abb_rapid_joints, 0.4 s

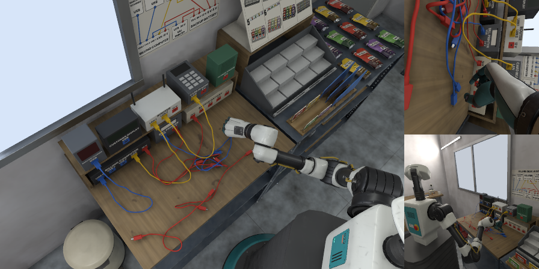R joints -1 31 114 -1 -61 -20, 470 -442 880, 24 -66 -71, 94 35 0, 15, tips 15 25 124, 15 67 125, 7 43 74, -10 40 66, -22 39 60. Torso joints 332. Base. Camera 398 256 1967, 14 -49 -86, -94 -35 5
MoveAbsJ [-1.5,31.2,113.9,-0.6,-61.0,-19.6], vmax, fine, tool0;
g_MoveTo 14.7;
Set_thumb [15.1,25.4,123.9];
Set_index [15.3,67.2,125.1];
Set_middle [6.6,43.0,73.5];
Set_ring [-9.9,40.5,66.0];
Set_little [-21.7,39.0,59.6];
Set_torso [331.9];
Set_base [0.0,0.0,0.0];

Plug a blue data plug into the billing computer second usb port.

MoveAbsJ [-0.7,28.5,110.3,-1.8,-57.7,-21.6], vmax, fine, tool0;
g_MoveTo 5.0;
Set_thumb [15.9,33.7,122.8];
Set_index [16.7,58.9,123.6];
Set_middle [6.6,44.0,73.5];
Set_ring [-9.9,40.5,65.1];
Set_little [-21.1,39.0,58.7];
